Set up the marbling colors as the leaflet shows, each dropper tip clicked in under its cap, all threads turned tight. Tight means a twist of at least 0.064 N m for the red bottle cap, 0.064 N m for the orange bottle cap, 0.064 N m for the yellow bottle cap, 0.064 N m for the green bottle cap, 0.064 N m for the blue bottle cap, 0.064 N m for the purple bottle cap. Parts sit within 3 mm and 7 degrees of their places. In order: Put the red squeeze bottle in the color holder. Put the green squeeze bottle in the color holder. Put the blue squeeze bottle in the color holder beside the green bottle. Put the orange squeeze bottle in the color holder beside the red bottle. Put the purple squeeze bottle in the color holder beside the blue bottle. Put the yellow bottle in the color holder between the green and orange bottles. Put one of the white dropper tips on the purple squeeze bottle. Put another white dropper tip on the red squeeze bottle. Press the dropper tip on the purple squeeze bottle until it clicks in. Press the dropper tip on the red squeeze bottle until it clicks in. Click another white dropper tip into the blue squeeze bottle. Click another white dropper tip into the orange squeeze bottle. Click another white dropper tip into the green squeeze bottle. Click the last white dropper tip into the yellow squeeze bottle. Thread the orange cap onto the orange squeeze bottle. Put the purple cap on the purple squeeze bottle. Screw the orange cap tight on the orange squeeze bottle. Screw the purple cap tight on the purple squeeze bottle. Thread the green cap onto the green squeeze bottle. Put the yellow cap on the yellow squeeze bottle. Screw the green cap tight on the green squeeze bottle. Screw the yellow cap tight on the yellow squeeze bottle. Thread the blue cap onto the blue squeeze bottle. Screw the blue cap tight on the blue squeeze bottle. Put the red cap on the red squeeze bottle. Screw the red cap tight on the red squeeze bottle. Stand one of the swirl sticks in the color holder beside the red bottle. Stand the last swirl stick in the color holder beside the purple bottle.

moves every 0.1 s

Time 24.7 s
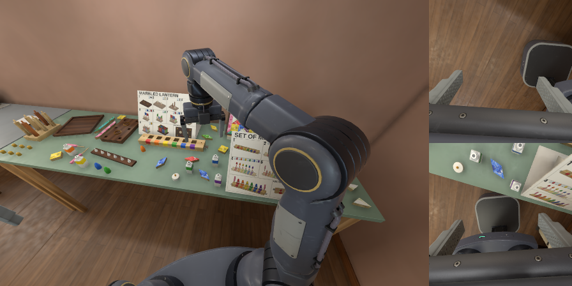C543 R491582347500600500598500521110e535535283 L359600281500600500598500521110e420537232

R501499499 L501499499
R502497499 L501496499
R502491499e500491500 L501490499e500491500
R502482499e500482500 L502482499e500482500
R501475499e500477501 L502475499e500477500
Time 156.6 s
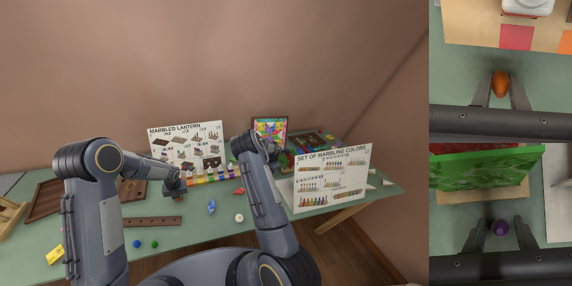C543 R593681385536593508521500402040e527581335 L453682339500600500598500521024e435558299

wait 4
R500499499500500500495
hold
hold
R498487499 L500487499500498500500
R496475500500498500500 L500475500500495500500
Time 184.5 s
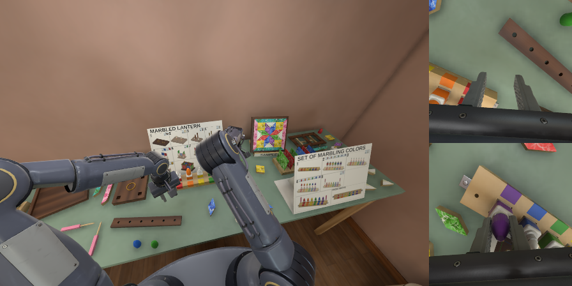C543 R524663380500600500428500430024e502567314 L451653328501600500418501443040e411549277

R500499499500560500500
R500499499500558500500e483517499
R500500499500550500500
R500500499500539500500
R500500499500521500500
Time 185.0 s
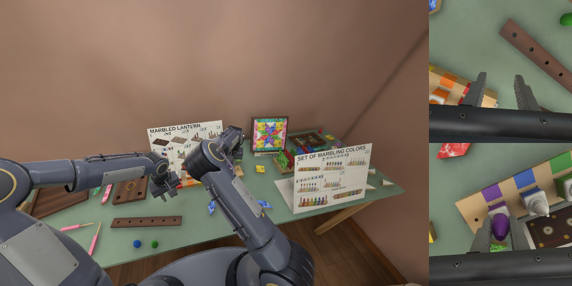C543 R524662380500600500402500517024e495574313 L451653328501600500418501443040e411549277

R500499499500508500500
hold
hold
R500500499500499501510
R500500499500499501509
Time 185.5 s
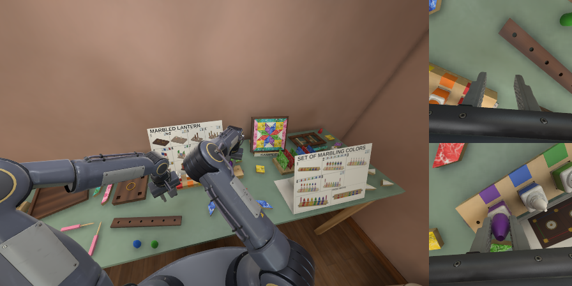C543 R524662380500600500403500524024e494575313 L451653328501600500418501443040e411549277

hold
R500499499
hold
hold
R501499499500497500500
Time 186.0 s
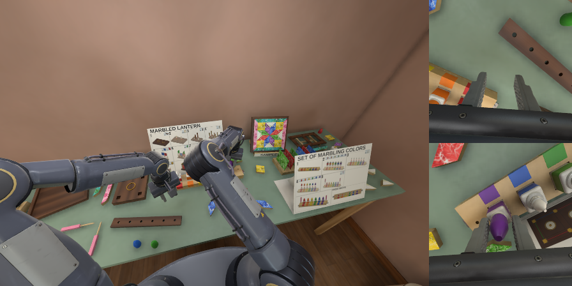C543 R524662380500600500403500524033e494574313 L451653328501600500418501443040e411549277

R501499499500477500500
R501499499500455500500
R501500499500443500500e512488502
R501500499500441500500
R501500499500440500500
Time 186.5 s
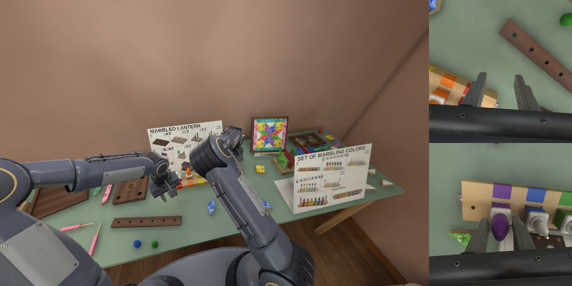C543 R524663380500600500408500461033e499570314 L451653328501600500418501443040e411550277

R501499499500440500500
R500499499500442500500
R501499499500441500500e518489502
R501499499500441501500
R501499499500441501500
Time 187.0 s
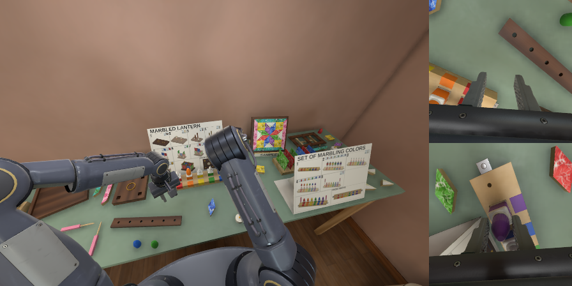C543 R524663380500600500501500400033e510562315 L451653328501600500418501443040e411550277

R500499499500440500500
R500499499500442500500e518494503
R500499499500442500500
R500499499500442500500
R501499499500441500500
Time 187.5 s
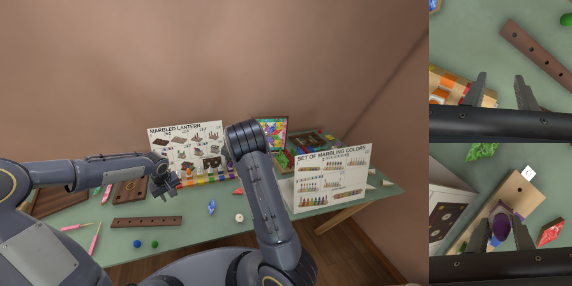C543 R524662380500600500588500453033e521558316 L451653328501600500418501443040e411549277

R501499499500441500500
R500499499500440500500
R500500499500440500500
R500500499500441500500e518500505
R501499499500442500500
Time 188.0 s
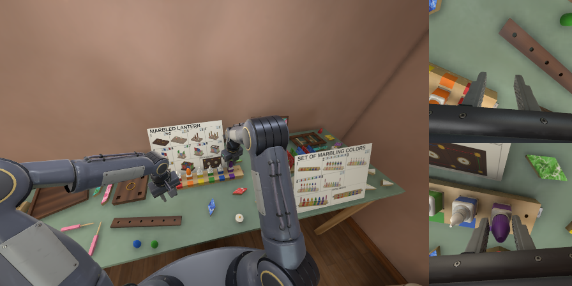C543 R524663380500600500588500547033e532556318 L451653328501600500418501443040e411549277

R500499499500442500500
R501499499500441500500
R500499499500441500500
R500499499500441500500
R500500499500441500500e515503505
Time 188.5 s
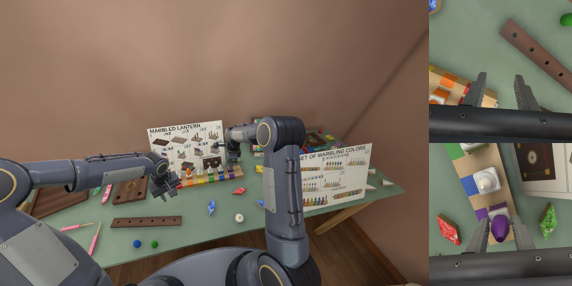C543 R524662380500600500491500600033e543557320 L451653328501600500418501443040e411549277

R500499499500441500500
R500499499500440500500
R501499499500444500488
R501500499500464500500
R500500499
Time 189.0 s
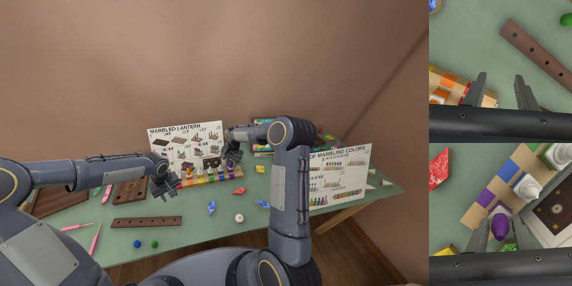C543 R524663380500600500414500551033e551559322 L451653328501600500418501443040e411550277

hold
hold
R500499499500500500494
hold
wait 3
R500500499500525501500
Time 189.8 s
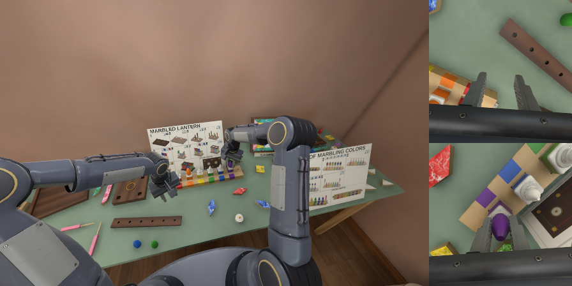C543 R524663380500600500415500552024e551559322 L451653328501600500418501443040e411550277

R500500499500549500500
R499499499500560500500e479496496
R499499499500560500500
R499499499501560500500
R500499499501561500500
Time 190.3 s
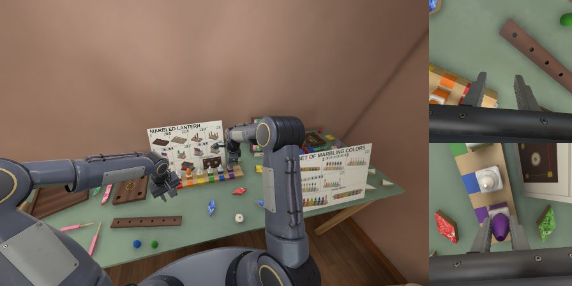C543 R524663380500600500506500600024e542556320 L451653328501600500418501443040e411550277

R500499499500560500500
R500500499500560500500
R499500499500560500500
R500499499501561500500e476502497
R500499500501562500500
